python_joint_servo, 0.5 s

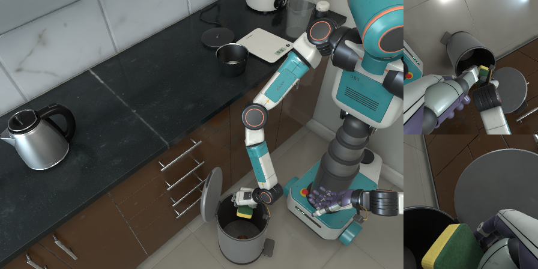R joints 57 14 -122 63 39 -74 135, 427 -177 443, -18 -13 -97, 61 -79 -1, 51, tips 16 13 122, 21 80 123, 4 78 123, -12 77 120, -28 77 107. L joints -3 51 -28 129 72 -44 135, 341 53 760, 25 -97 3, -1 3 100, 0, tips 64 -96 80, 23 -88 109, 5 -93 116, -14 -87 111, -33 -77 96. Torso joints 319. Camera 922 263 1760, -37 -52 -77, -75 65 -8
right.servo_j([0.993, 0.246, -2.135, 1.095, 0.678, -1.286, 2.352])
right.gripper.move(0.051)
right.move_thumb(0.016, 0.013, 0.122)
right.move_index(0.021, 0.080, 0.123)
right.move_middle(0.004, 0.078, 0.123)
right.move_ring(-0.012, 0.077, 0.120)
right.move_little(-0.028, 0.077, 0.107)
left.servo_j([-0.048, 0.887, -0.496, 2.244, 1.255, -0.776, 2.357])
left.gripper.move(0.000)
left.move_thumb(0.064, -0.096, 0.080)
left.move_index(0.023, -0.088, 0.109)
left.move_middle(0.005, -0.093, 0.116)
left.move_ring(-0.014, -0.087, 0.111)
left.move_little(-0.033, -0.077, 0.096)
torso.move(0.319)

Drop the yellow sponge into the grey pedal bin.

right.servo_j([0.847, 0.135, -2.072, 0.778, 0.620, -1.157, 2.281])
right.gripper.move(0.034)
right.move_thumb(0.016, 0.024, 0.120)
right.move_index(0.021, 0.077, 0.123)
right.move_middle(0.004, 0.074, 0.122)
right.move_ring(-0.012, 0.073, 0.120)
right.move_little(-0.028, 0.075, 0.107)
left.servo_j([-0.047, 0.886, -0.498, 2.240, 1.257, -0.775, 2.353])
left.move_thumb(0.065, -0.095, 0.080)
left.move_middle(0.004, -0.093, 0.116)
left.move_ring(-0.014, -0.088, 0.111)
torso.move(0.320)
